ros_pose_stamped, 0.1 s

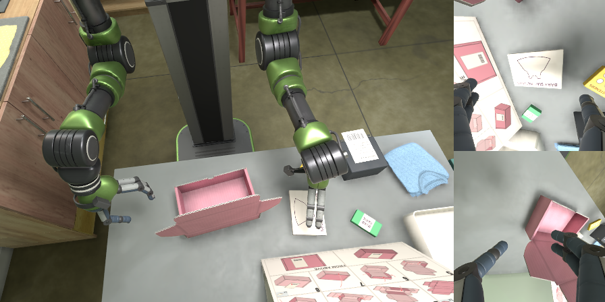R 504 -190 180, 8 44 -90, -59 75 31, 70, tips 0 -44 145, 12 43 146, -12 43 147. L 524 289 107, 33 6 -94, -89 35 -29, 126, tips 0 87 138, 12 -86 139, -12 -86 139. Base. Camera 708 51 819, -46 1 -89, 12 99 -5
right_pose: {position: {x: 0.5036, y: -0.1904, z: 0.1802}, orientation: {x: -0.294, y: 0.928, z: 0.202, w: 0.108}}
right_gripper: {position: 0.0696}
right_thumb: {thumb_x: 0.0000, thumb_y: -0.0440, thumb_z: 0.1454}
right_index: {index_x: 0.0115, index_y: 0.0428, index_z: 0.1464}
right_middle: {middle_x: -0.0115, middle_y: 0.0428, middle_z: 0.1466}
left_pose: {position: {x: 0.5239, y: 0.2887, z: 0.1065}, orientation: {x: -0.566, y: 0.807, z: -0.069, w: 0.155}}
left_gripper: {position: 0.1261}
left_thumb: {thumb_x: 0.0000, thumb_y: 0.0874, thumb_z: 0.1383}
left_index: {index_x: 0.0115, index_y: -0.0857, index_z: 0.1391}
left_middle: {middle_x: -0.0115, middle_y: -0.0856, middle_z: 0.1394}
base: {forward: 0.0000, left: 0.0000, turn_left: 0.000}

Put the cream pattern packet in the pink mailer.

right_pose: {position: {x: 0.5034, y: -0.1906, z: 0.1803}, orientation: {x: -0.294, y: 0.928, z: 0.202, w: 0.108}}
right_gripper: {position: 0.0704}
right_thumb: {thumb_x: 0.0000, thumb_y: -0.0444, thumb_z: 0.1455}
right_index: {index_x: 0.0115, index_y: 0.0432, index_z: 0.1465}
right_middle: {middle_x: -0.0115, middle_y: 0.0428, middle_z: 0.1465}
left_pose: {position: {x: 0.5395, y: 0.2919, z: 0.0951}, orientation: {x: -0.610, y: 0.777, z: -0.068, w: 0.144}}
left_thumb: {thumb_x: 0.0000, thumb_y: 0.0870, thumb_z: 0.1381}
left_index: {index_x: 0.0115, index_y: -0.0865, index_z: 0.1392}
left_middle: {middle_x: -0.0115, middle_y: -0.0859, middle_z: 0.1390}
